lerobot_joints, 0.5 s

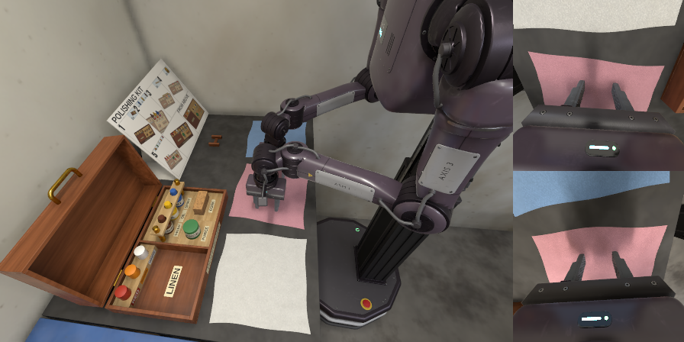R joints -4 3 -30 93 -23 -88 -34, 360 -30 844, 0 0 -100, -100 5 0, 50. L joints -10 3 -26 98 29 -87 -96, 369 113 844, 0 0 -100, 100 -5 0, 51. Torso joints 886. Base. Camera 295 560 1508, 15 -66 -74, -99 -16 -5
{"right_j1.pos": -4.0, "right_j2.pos": 3.2, "right_j3.pos": -29.8, "right_j4.pos": 93.2, "right_j5.pos": -23.0, "right_j6.pos": -87.8, "right_j7.pos": -34.0, "right_grip.pos": 46, "left_j1.pos": -9.8, "left_j2.pos": 3.3, "left_j3.pos": -25.8, "left_j4.pos": 98.1, "left_j5.pos": 29.4, "left_j6.pos": -87.3, "left_j7.pos": -96.2, "left_grip.pos": 46, "t1.pos": 885.9, "forward.pos": 0.0, "left.pos": 0.0, "turn_left.pos": 0.0}

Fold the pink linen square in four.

{"right_j1.pos": -4.2, "right_j2.pos": 3.3, "right_j3.pos": -29.4, "right_j4.pos": 93.4, "right_j5.pos": -23.0, "right_j6.pos": -87.9, "right_j7.pos": -34.0, "right_grip.pos": 46, "left_j1.pos": -9.8, "left_j2.pos": 3.3, "left_j3.pos": -25.8, "left_j4.pos": 98.2, "left_j5.pos": 29.4, "left_j6.pos": -87.4, "left_j7.pos": -96.2, "left_grip.pos": 46, "t1.pos": 885.9, "forward.pos": 0.0, "left.pos": 0.0, "turn_left.pos": 0.0}
